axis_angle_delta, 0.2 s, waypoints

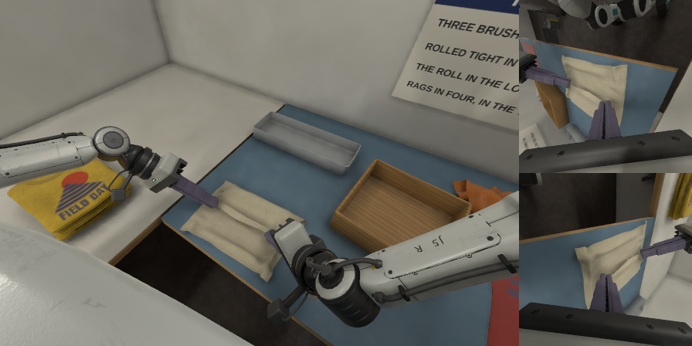R 378 113 25, 44 55 -71, 29 66 70, 2. L 402 292 25, 24 -66 -71, -7 72 -69, 2. Base. Head 25 48. Camera 141 33 521, 61 28 -74, 42 -91 0

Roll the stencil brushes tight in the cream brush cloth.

right position: 0.4 -0.1 -0.4; rotation: -0.96 0.08 -0.26 0.1; gripper: 0.3
left position: 0.4 -0.1 -0.3; rotation: 0.87 -0.05 0.48 0.1; gripper: 0.3
head: 0.1 0.0
